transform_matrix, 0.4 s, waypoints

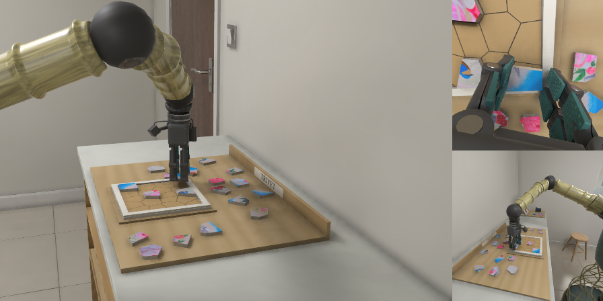R 731 -7 860, 0 0 -100, 35 94 0, 48. Camera 365 -1326 1342, 34 89 -29, 94 -35 2
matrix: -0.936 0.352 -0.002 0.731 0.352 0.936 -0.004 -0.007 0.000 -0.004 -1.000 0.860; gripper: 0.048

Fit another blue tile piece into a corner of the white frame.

matrix: -0.936 0.352 -0.002 0.731 0.352 0.936 -0.004 -0.006 0.000 -0.004 -1.000 0.850; gripper: 0.045
